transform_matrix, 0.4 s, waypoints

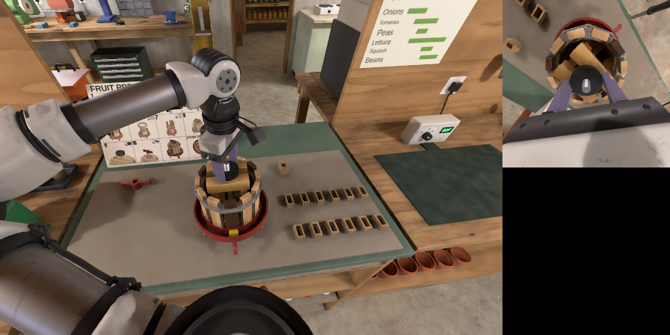R 606 -2 1105, 0 0 -100, -87 50 0, 57. Base. Camera 250 -11 1469, 69 -10 -72, -14 -99 0
matrix: -0.498 -0.867 0.005 0.606 -0.867 0.498 0.000 -0.002 -0.002 -0.004 -1.000 1.105; gripper: 0.057
base: 0.000 0.000 0.000

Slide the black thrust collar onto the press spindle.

matrix: -0.498 -0.867 0.005 0.606 -0.867 0.498 -0.001 -0.002 -0.002 -0.005 -1.000 1.105; gripper: 0.068
